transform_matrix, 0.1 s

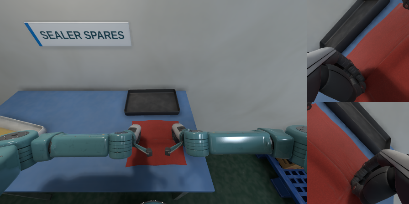R 418 -106 812, 1 0 -100, 100 9 1, 0, tips 16 48 117, 20 55 122, 4 58 122. L 413 77 813, 1 0 -100, -100 5 -1, 0, tips 16 -44 120, 20 -58 123, 4 -58 122. Base. Head 0 46. Camera 155 0 1346, 70 0 -72, 0 -100 0
right matrix: -0.087 0.996 0.007 0.418 0.996 0.087 0.001 -0.106 0.000 0.007 -1.000 0.812; gripper: 0.000; thumb: 0.016 0.048 0.117; index: 0.020 0.055 0.122; middle: 0.004 0.058 0.122
left matrix: -0.052 -0.999 0.007 0.413 -0.999 0.052 0.000 0.077 0.000 -0.007 -1.000 0.813; gripper: 0.000; thumb: 0.016 -0.044 0.120; index: 0.020 -0.058 0.123; middle: 0.004 -0.058 0.122
base: 0.000 0.000 0.000
head: 0.001 0.802

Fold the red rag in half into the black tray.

right matrix: -0.087 0.996 0.006 0.420 0.996 0.087 0.001 -0.106 0.000 0.006 -1.000 0.810; thumb: 0.016 0.045 0.120; index: 0.020 0.053 0.123; middle: 0.004 0.058 0.124
left matrix: -0.051 -0.999 0.006 0.414 -0.999 0.051 0.001 0.077 -0.001 -0.006 -1.000 0.809; thumb: 0.016 -0.046 0.120; index: 0.021 -0.053 0.122; middle: 0.004 -0.058 0.124
head: 0.003 0.802
